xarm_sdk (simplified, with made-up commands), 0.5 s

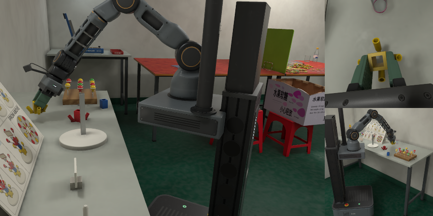R 557 301 78, 29 49 -82, 86 -51 0, 28. Base. Camera -281 1031 394, 38 -88 -30, -91 -41 5
arm.set_servo_cartesian([557.5, 301.2, 77.9, -179.8, -34.7, 59.0])
arm.set_gripper_position(250)
base.move(0.0, 0.0, 0.0)

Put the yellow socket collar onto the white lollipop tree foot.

arm.set_servo_cartesian([468.5, 308.9, 137.8, -179.3, -34.7, 84.1])
arm.set_gripper_position(205)
